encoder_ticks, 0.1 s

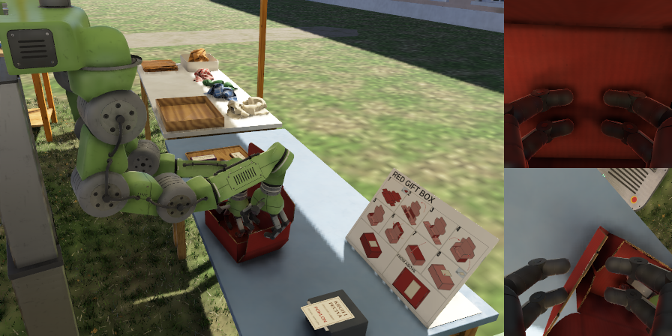R joints -2 -15 69 50 58 -136 -67, 479 -152 142, -7 12 -99, -53 84 14, 34, tips 18 -25 131, 18 25 131, -18 25 131, -18 -31 131. L joints -20 7 30 49 32 -103 -38, 507 47 0, 1 0 -100, -1 100 0, 29, tips 18 23 131, 18 -23 130, -18 -23 131, -18 22 131. Torso joints 785. Base. Camera -62 -989 848, 46 77 -45, 87 -50 3
2025,1874,2827,2613,2713,501,1285,34,18,-25,131,18,25,131,-18,25,131,-18,-31,131,1825,2126,2387,2605,2408,880,1617,29,18,23,131,18,-23,130,-18,-23,131,-18,22,131,785,0,0,2048

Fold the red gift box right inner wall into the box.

2121,1920,2808,2574,2713,516,1305,30,18,-23,131,18,23,131,-18,22,131,-18,-32,131,1824,2127,2380,2601,2400,889,1616,38,18,23,132,18,-31,135,-18,-23,132,-18,23,131,783,0,0,2048
